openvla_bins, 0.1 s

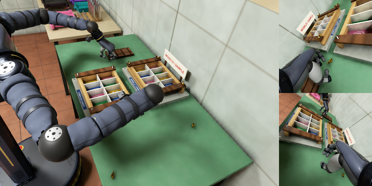R 6 74 847, -9 72 68, -5 -69 72, 24, tips 15 28 123, 24 67 125, 6 67 125, -10 40 65, -21 39 59. L -205 -222 1295, -9 73 68, -97 -22 11, 17, tips 17 -23 106, 17 -67 108, 6 -44 74, -10 -40 66, -22 -39 60. Base. Camera 801, 9 -73 -68

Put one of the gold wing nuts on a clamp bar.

130 128 127 128 129 128 81 128 128 128 128 128 128 128 128 128 128 128 128 128 128 128 136 133 129 128 128 128 36 128 126 127 128 131 127 128 128 128 128 128 127 128 128 127 128 128 128
